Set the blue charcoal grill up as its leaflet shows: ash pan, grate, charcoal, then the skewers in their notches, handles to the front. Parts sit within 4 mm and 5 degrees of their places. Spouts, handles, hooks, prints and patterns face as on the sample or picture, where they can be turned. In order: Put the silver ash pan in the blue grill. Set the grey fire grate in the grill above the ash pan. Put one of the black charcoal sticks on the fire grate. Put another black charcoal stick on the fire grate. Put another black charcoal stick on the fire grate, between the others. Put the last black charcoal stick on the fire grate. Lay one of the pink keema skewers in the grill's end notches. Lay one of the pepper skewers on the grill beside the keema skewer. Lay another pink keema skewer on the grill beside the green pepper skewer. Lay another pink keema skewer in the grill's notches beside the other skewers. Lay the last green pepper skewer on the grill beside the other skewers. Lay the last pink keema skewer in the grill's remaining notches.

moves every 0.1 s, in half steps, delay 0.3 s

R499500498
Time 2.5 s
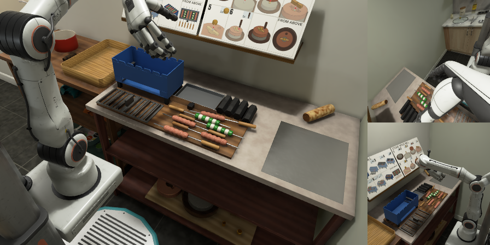C541 R493594473573565520496534406136t521485675i530648677m506649678r482650673l460647646e411565397

hold
Ri501500500m501500500r500485502l500497502
R502498499i503500500m502500500r501441491l502469509
Rm503500500r502417458l509424494
Ri502501500r503434425l510416453
Rr501474440l505453435
Rr501495474l502489452
Rr501500497l500500485
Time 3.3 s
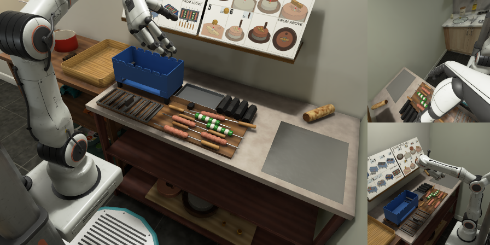C541 R493594473574565520496534406136t521485675i533648677m508649678r484570643l467583648e411565397

Ri501499500r501500495l501500494
R502504495497498503500t500506502i501494501m500494500
R507510491496496510500t500511501i500490500m500488500
R514516486492492518500t500511501i500494499m500488500
R519522482488488524500t500511500i500496498m500488500r500500499
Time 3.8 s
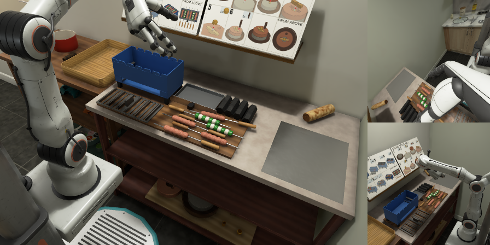C541 R493594473573565520496534406136t521484675i534644678m509649678r486557596l470555586e411565397

R520528479485484528500t500511500i500493499m500488500
R519530477486484529500t500511500i500489500m500488500
R516528476489482530500t500511500i500489500m500488500
R514526477489482532500t500511500i500489500m500488500
R514524475491480532500t500510500i500489500m500488500
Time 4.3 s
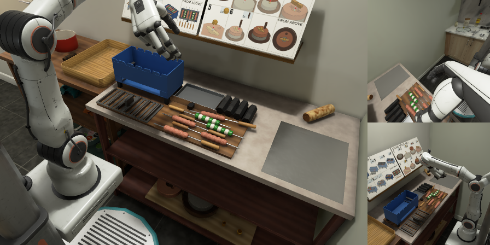C541 R496600469556580520501524403104t522504677i533630678m509628678r486557594l470555585e412565398

R514524477493480531500t500509500i500489500m500488500
R512520476495480530500t500509500i500488500m500488500
R510520477497478531500t500509500i500488500m500494500
R507518475500476528500t500510500i500495500m500495500
R507516475500476528500t500503500m500499500
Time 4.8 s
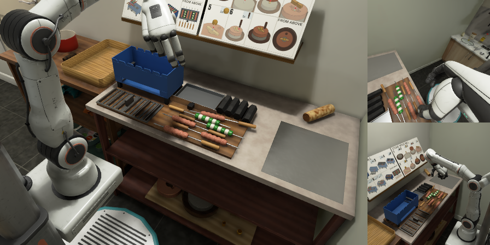C541 R498608463525594522513519403068t522520677i533611678m509608678r486557594l470555585e414565399

R507512475502476527500t500507499i500495499m500494499r500500498l500501498
R508510477504476526500t500502500i500496500m500498500r500500499l500501500
R505508476506476526500t500505499m500498499
R505506476508474525500t501515497i499494499m500494498r500501497l501500498
R507504475512472523500t500501500i501500500m500501500r500500501l500499500
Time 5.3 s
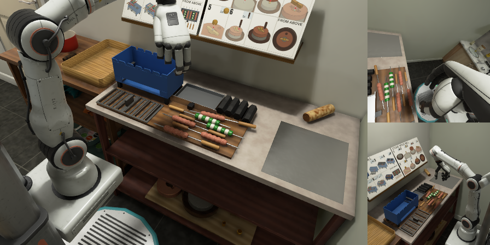C541 R498613457493596526529526408047t522531676i533600678m509599678r486557593l470556584e416565399

R508502473513472521500i501502500
R507500474512472519500
R507498474514472518500i500501500
R507496474518472517500
R507494469519472514500
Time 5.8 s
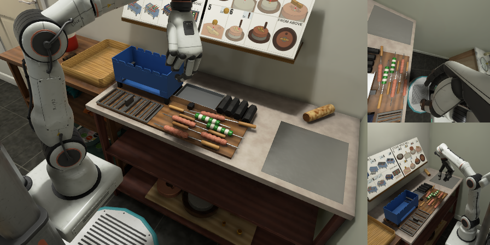C541 R499614451465589530543544421043t522535676i534599678m509600677r486557594l469555584e419565399

R509492468518472512500
R509490468520470511500
R509490468521470509500
R508488467522472506500
R509488464523472504500
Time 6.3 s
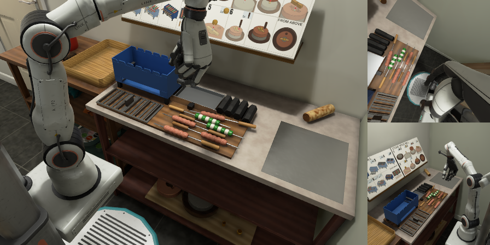C541 R500612444444577531554562444045t521534676i534600678m509600677r486557594l469555584e422566399

R510486461522470502500
R510486461523470499500
R510486461523472497500
R511486459522472495500
R511486457523472493500
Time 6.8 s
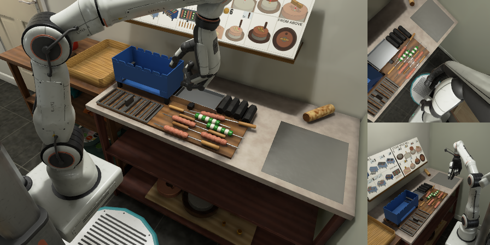C541 R502608434432567529563574476045t521534676i534600678m509600677r486557594l469555584e425566397

R510486455524472490500
R512486454523474488500
R512488454523474487500
R511488452520474485500
R510486451519474484500
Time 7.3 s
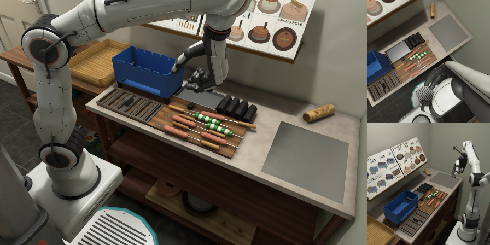C541 R505604422429566525570571511045t521534676i534600678m509600677r486557594l469555584e427566394

R512486450520474481500
R512488450520474481500
R510490451520476479500
R510490451517478478500
R509490449516478474500
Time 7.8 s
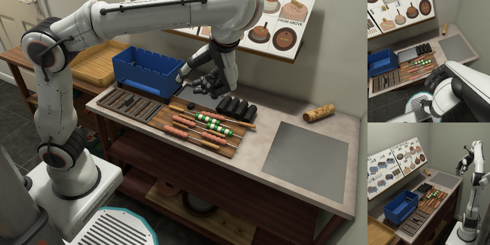C541 R509601409435573522574554541045t521534676i534600678m509600677r486557594l469555584e429567391

R511490446515478472500
R509490447513478473500
R509490449510480472500
R509490449510480472500
R505492464507486480500
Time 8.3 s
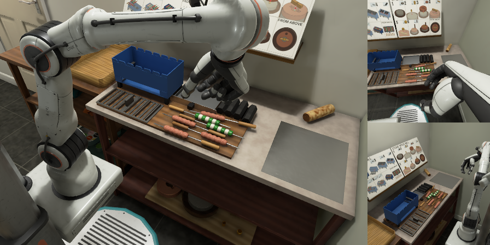C541 R513599394449583521572528563045t521534676i534600678m509600677r486557594l469555584e430567387

R501496482503494490500
hold
hold
R499500503
R499500503500500500500
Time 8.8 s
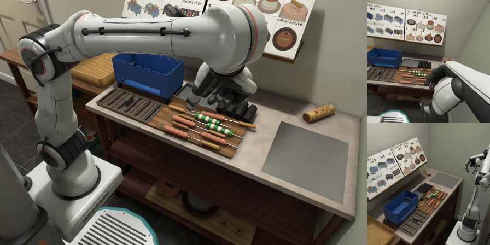C541 R516598385463590522567510573045t521534676i534600678m509600677r486557594l469555584e430568384

hold
R497498503
hold
hold
R498500501
hold
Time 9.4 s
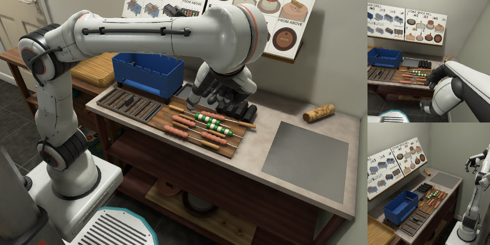C541 R515598385462590522567511573045t521534676i534600678m509600677r486557594l469555584e430568384

R500496489501496493500
R504492473504490483500
R505492465504488479500
R503496471504490483500
R500496485503494490500
R500498496500498496500
hold
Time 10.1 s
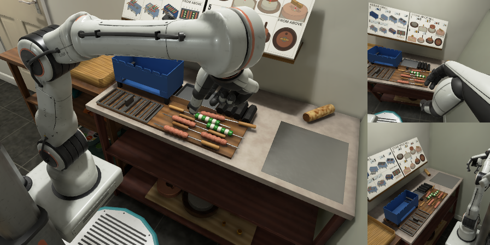C541 R517597380471593522564502577045t521534676i534600678m509600677r486557594l469555584e430568383

hold
hold
B500497500
B498490500
B497479500
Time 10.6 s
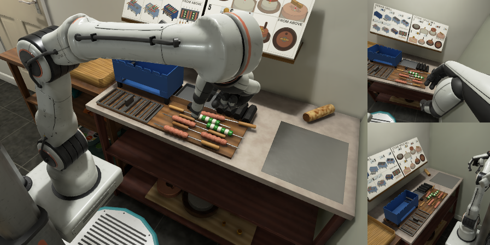C541 R517597378474594522562498579045t521534676i534600678m509600677r486557594l469555584e430568382

B495468500
B494459499
B492451499
B491445499
B491439499
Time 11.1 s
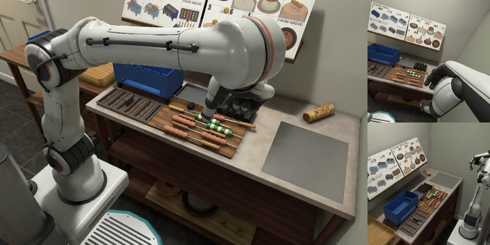C541 R526597372475594522562499579045t521534676i534600678m509600677r486557594l469555584e437568377

B491436499
B490435500
B490434500
B490434499
B491439499
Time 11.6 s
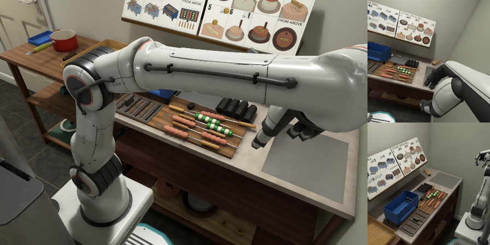C541 R553597352474594522562499578045t521534676i534600678m509600677r486557594l469555584e462568359

B491443499
B492451499
B493458499
B495466500
B497477500
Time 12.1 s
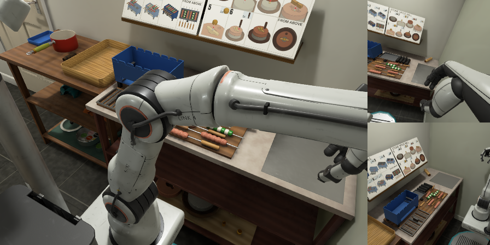C541 R580597332474594522562499578045t521534676i534600678m509600677r486557594l469555584e490568339

B498487500
hold
hold
hold
hold
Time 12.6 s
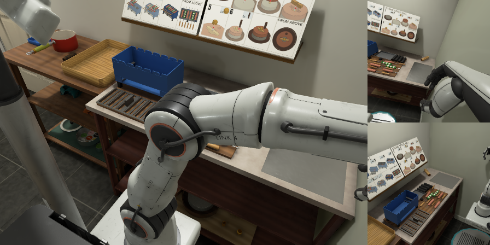C541 R591597324474594522562499578045t521534676i534600678m509600677r486557594l469555584e503568329

hold
hold
hold
R499502524500500496500t500501500
R498506548503500490500t500505500i499498500m500499500r500500498l501501499
R497510577506498487500t500501500i499500500m500501500r499500500l501500500
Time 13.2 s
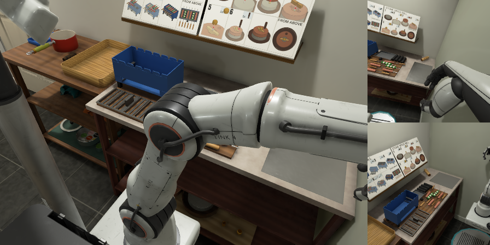C541 R591597324474594522562499578045t521534676i534600678m509600677r486557594l469555584e503568329

R496512592506498483500t500499500i500499500m500499500r500500501
R496514603507500480500i501500500r500500501
R494514608507500480500
R493514611510500481500
R493514611510502481500
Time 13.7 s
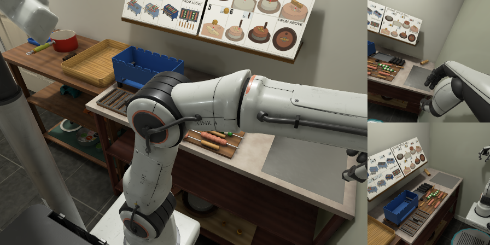C541 R591599339482595524561491579043t521535676i533599678m509600677r486557594l470555584e494566335

R491512607510502481500
R490512608512500482500
R486510609513500484500
R483508608513500488500
R480506610511500491500
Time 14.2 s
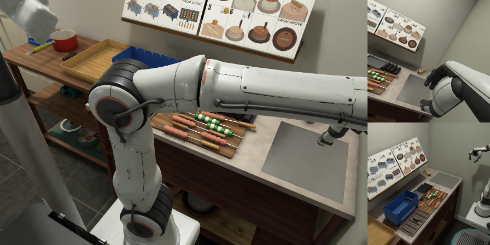C541 R591603368497595530558477578043t521534676i534599678m509599677r486557594l470555584e478565342

R476506607511500491500
R472506606510498494500
R467504606507498497500
R464504607506498500500
R458504605505498502500
